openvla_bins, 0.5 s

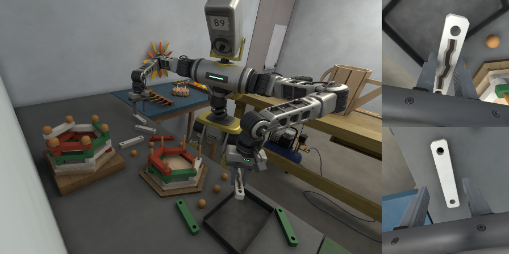R -306 -95 1139, -8 87 48, -73 28 -62, 50. L 153 175 613, -9 87 48, -99 -13 6, 24. Base. Camera 553, 9 -87 -48

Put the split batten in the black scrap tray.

128 128 128 128 128 128 115 141 200 136 124 153 141 32 128 128 128
